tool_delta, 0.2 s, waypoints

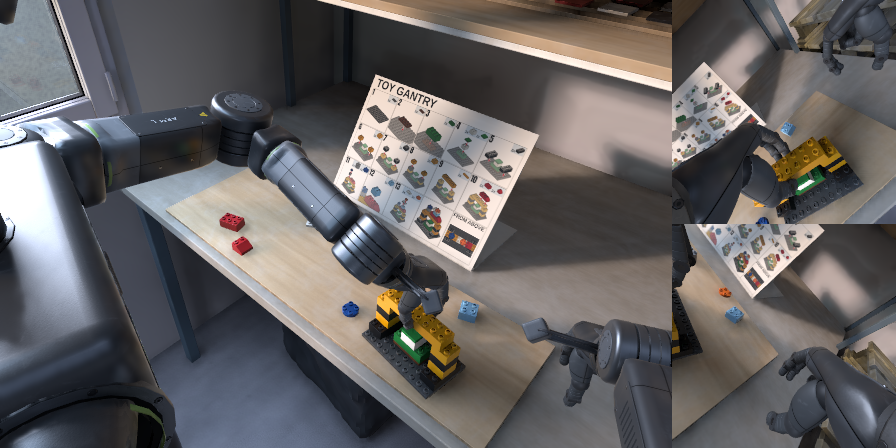R 346 616 398, 0 100 0, 38 0 92, 54, tips 14 12 124, 23 80 125, 6 81 125, -10 40 66, -22 39 59. L 136 601 502, 2 100 0, -80 2 -60, 26, tips 14 -24 124, 24 -66 125, 6 -65 125, -10 -43 56, -22 -42 51. Base. Camera 705, 0 63 78, 100 0 0

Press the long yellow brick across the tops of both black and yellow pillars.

R499501501500500500499t500500500i500500500m500500500r500500500l500500500 L499501502499500500501t500501500i499499500m500499500r500501500l500500500 B500500500
